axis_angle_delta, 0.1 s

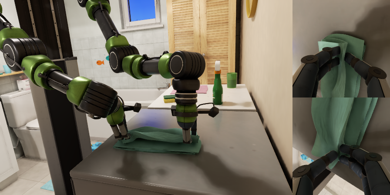R 481 178 903, -34 31 -89, 82 -36 -44, 2, tips 0 -15 145, 12 5 146, -12 3 146. L 615 348 899, -37 33 -87, 61 -62 -49, 3, tips 0 12 146, 12 -7 148, -12 -8 147. Camera 1120 -11 1191, -89 39 -25, 42 90 -9

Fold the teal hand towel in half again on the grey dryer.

right position: 0.0 -0.1 0.0; rotation: -0.61 0.51 0.61 0.1; gripper: 0.0; thumb: 0.0 0.6 -0.3; index: 0.0 -0.4 -0.2; middle: 0.0 -0.5 -0.2
left position: 0.0 0.0 0.0; gripper: 0.0; thumb: 0.0 -1.0 -0.5; index: 0.0 0.8 -0.3; middle: 0.0 0.8 -0.3
